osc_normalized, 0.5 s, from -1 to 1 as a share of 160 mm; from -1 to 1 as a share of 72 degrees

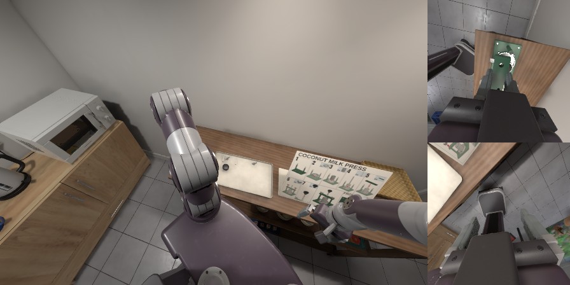R 321 -139 264, 0 0 -100, 0 -100 0, 94. L 180 546 243, 0 0 -100, 86 50 0, 29. Base. Head 47 52. Camera -8 57 873, 42 45 -79, 73 -68 0

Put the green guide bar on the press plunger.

[0.002, 0.001, -0.001, 0.000, 0.000, 0.000, -1.00, 0.190, 0.107, -0.107, -0.006, -0.003, -0.006, 0.99, 0.000, 0.000, 0.000, 0.000, 0.000]
